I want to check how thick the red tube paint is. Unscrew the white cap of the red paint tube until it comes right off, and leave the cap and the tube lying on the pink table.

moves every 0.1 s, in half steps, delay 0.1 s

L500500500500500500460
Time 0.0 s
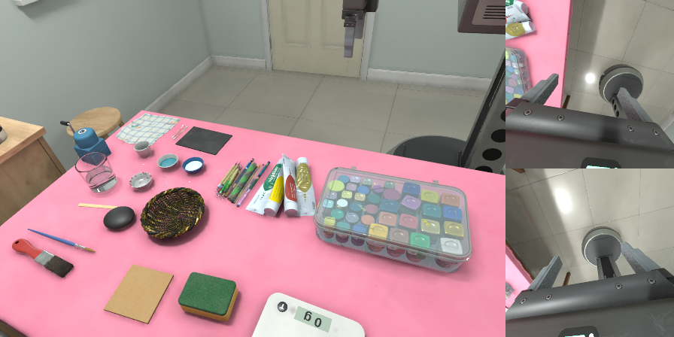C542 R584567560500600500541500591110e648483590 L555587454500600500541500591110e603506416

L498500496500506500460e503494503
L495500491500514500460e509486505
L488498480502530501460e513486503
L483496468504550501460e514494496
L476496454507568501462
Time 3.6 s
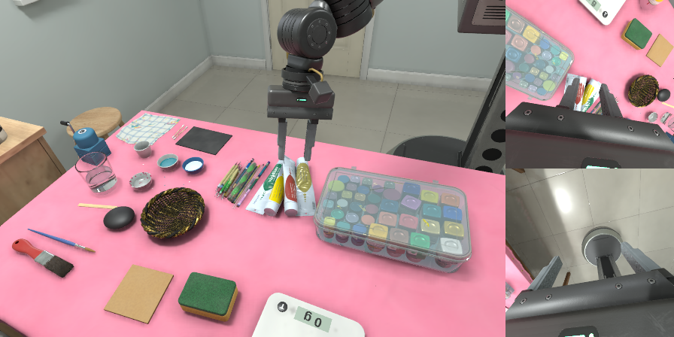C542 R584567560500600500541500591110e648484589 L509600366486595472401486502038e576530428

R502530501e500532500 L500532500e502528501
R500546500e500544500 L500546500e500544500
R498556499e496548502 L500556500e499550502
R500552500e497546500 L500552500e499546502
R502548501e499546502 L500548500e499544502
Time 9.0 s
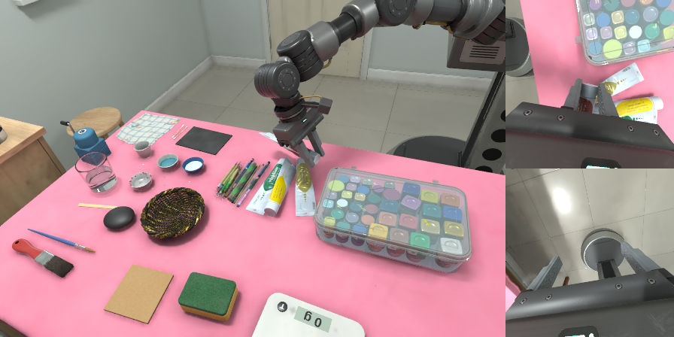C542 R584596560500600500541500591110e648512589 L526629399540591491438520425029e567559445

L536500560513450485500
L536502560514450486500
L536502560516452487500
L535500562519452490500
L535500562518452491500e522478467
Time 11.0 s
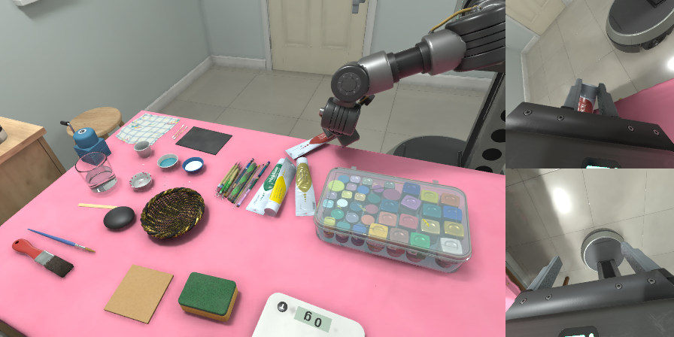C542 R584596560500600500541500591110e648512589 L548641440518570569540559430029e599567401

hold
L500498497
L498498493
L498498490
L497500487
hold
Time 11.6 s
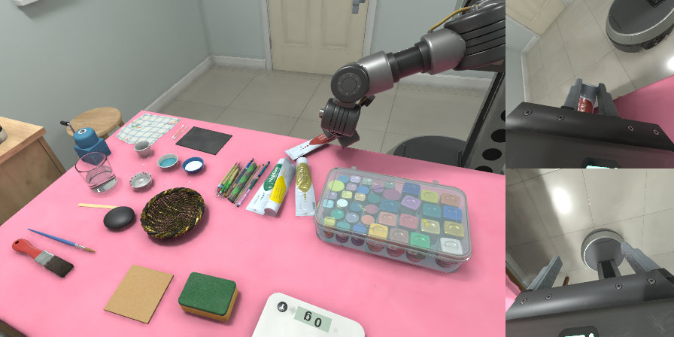C542 R584596560500600500541500591110e648512589 L548641438518570569540559430029e598566402

L499502494
hold
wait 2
L500498500500500500511
hold
hold
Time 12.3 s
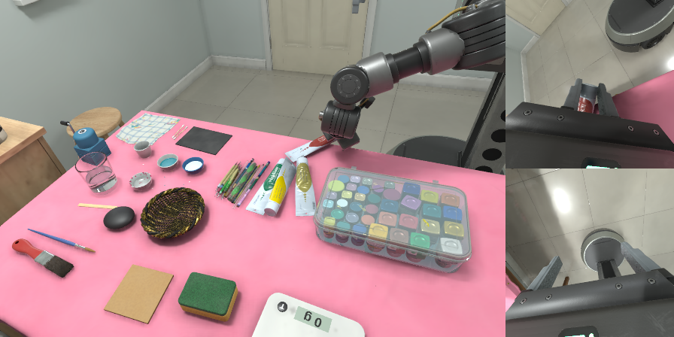C542 R584596560500600500541500591110e648512589 L548641437518570570540559430030e598566402

hold
hold
hold
L501496498
L504492495
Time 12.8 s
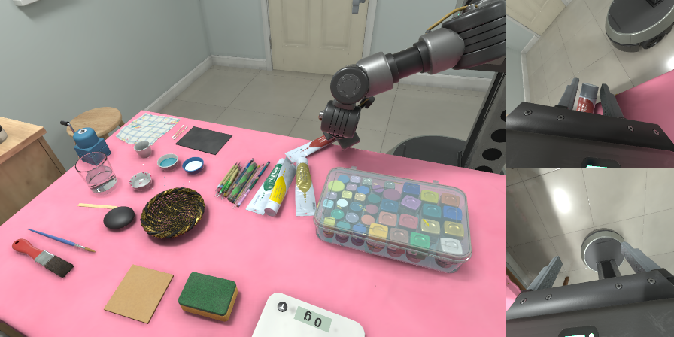C542 R584596560500600500541500591110e648512589 L548641437518570569540559430040e598566402

L508478491
L512460482
L513452477
L514456480
L510470488
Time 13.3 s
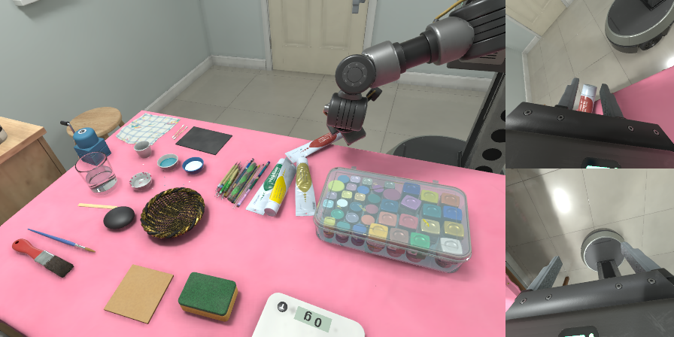C542 R584596560500600500541500591110e648512589 L550633433518570569540559430040e600560402

L505484494
L501496498
hold
hold
R500498500
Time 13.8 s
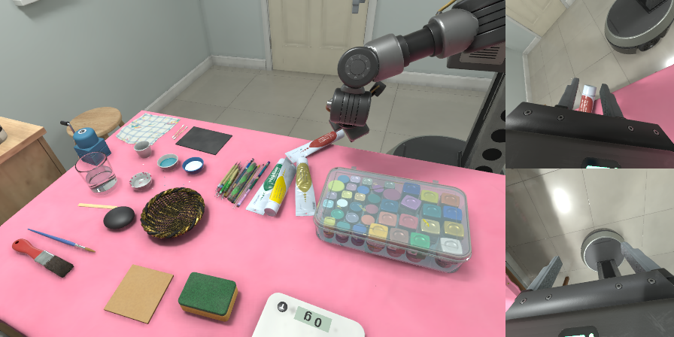C542 R584596560500600500541500591110e648512589 L551631432518570569540559430040e601559403

R500490500e500492500 L500490500e500496497
R500476500e499476502 L500476500e500482497
R502460501e499460502 L502460501e501464498
R502448501e503452500 L502446501e503450500
R502444501e504452498 L502442501e502448501
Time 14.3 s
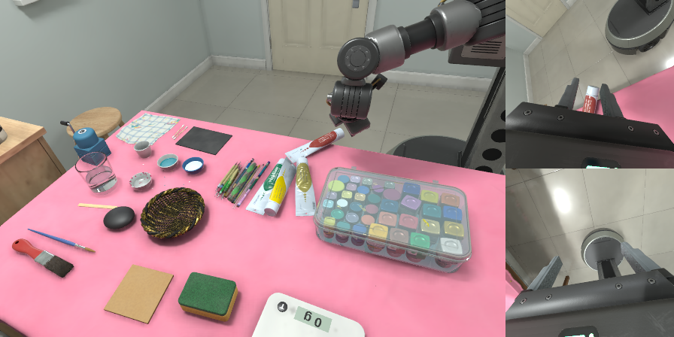C542 R584588560500600500541500591110e649505589 L551624432518570570540559430040e601552403

R502448501e504454498 L500448500e502450501
R500454500e500456500 L500456500e500456500
R500456500e500456500 L500456500e501456498
R500458500e500456500 L500458500e501458498
R502458501e500456500 L500456500e501458498
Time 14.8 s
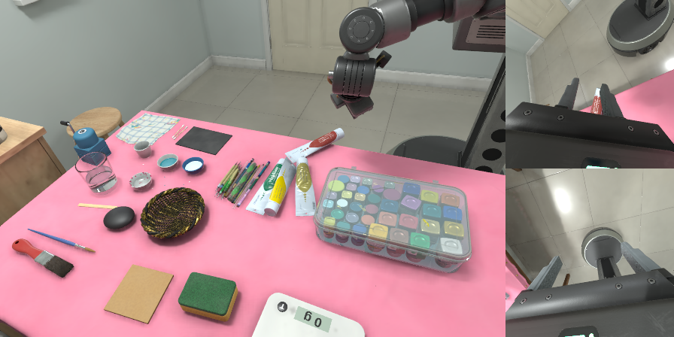C542 R584576560500600500541500591110e649494589 L551612432518570570540559430040e601540403

R502462501e497456500 L500460500e500460497
R500472500e495462503 L500470500e501468496
R500486500 Le501482496
hold
hold
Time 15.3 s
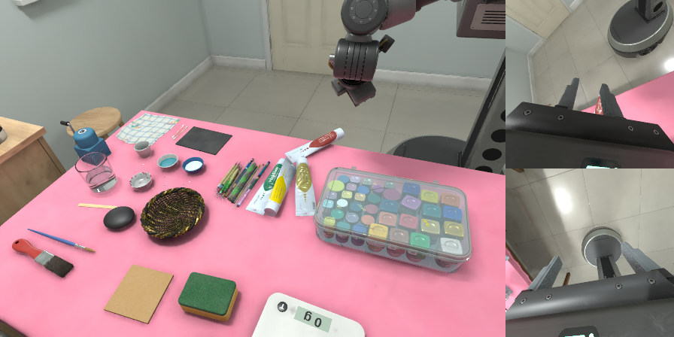C542 R584571560500600500541500591110e648487590 L551606432518570569540559430040e601534403

hold
hold
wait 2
Le510482500
Le514474501
L502498501e514472501
